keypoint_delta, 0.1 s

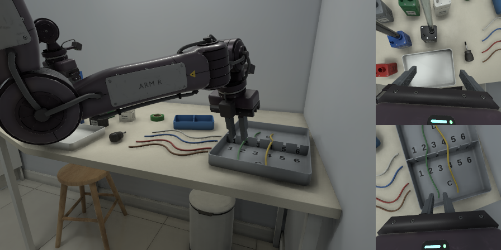R 131 212 559, 23 95 23, 80 -5 -60, 22. L -391 151 764, 12 97 20, 85 0 -52, 110. Camera 1123, 0 32 95, 100 0 0

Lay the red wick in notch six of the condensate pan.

R451505517511492516506496509 L500500500
